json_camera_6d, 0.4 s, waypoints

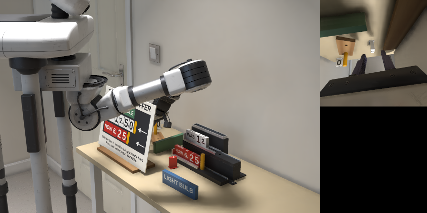R -63 96 1838, -43 65 62, -68 22 -70, 42. Base. Camera 753, 0 -95 -31
{"arm": {"position": [-0.063, 0.096, 1.838], "rotation": [0.593, 0.727, -0.347, -0.678, 0.218, -0.702], "gripper": 0.042}, "base": [0.000, 0.000, 0.000]}

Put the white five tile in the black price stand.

{"arm": {"position": [-0.093, 0.103, 1.880], "rotation": [0.501, 0.751, -0.430, -0.786, 0.187, -0.590], "gripper": 0.042}, "base": [0.000, 0.000, 0.000]}
